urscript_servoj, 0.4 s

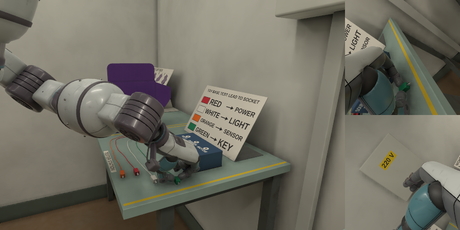R joints 41 -14 -10 129 -7 -77 83, 690 -4 613, 68 72 -9, 73 -69 0, 119, tips 21 -13 152, 30 130 154, 6 130 155. L joints 52 10 -63 75 -2 -91 53, 736 10 4, -5 41 -91, -99 -14 -1, 0, tips 24 -44 134, 27 -74 135, 9 -54 92. Torso joints 560. Camera 569 -519 335, 28 93 -25, 96 -29 1
servoj([0.7172, -0.2399, -0.1826, 2.2510, -0.1264, -1.3418, 1.4554]) # right
rq_move(0) # right
set_thumb([0.021, -0.013, 0.152]) # right
set_index([0.030, 0.130, 0.154]) # right
set_middle([0.006, 0.130, 0.155]) # right
servoj([0.9082, 0.1759, -1.1024, 1.3148, -0.0284, -1.5805, 0.9254]) # left
rq_move(255) # left
set_thumb([0.024, -0.044, 0.134]) # left
set_index([0.027, -0.074, 0.135]) # left
set_middle([0.009, -0.054, 0.092]) # left
set_torso([0.560])

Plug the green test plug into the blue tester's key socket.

servoj([0.7213, -0.2403, -0.1825, 2.2517, -0.1266, -1.3437, 1.4550]) # right
servoj([0.9077, 0.1763, -1.1033, 1.3125, -0.0265, -1.5815, 0.9233]) # left
set_thumb([0.026, -0.060, 0.124]) # left
set_index([0.030, -0.057, 0.125]) # left
set_middle([0.009, -0.054, 0.086]) # left
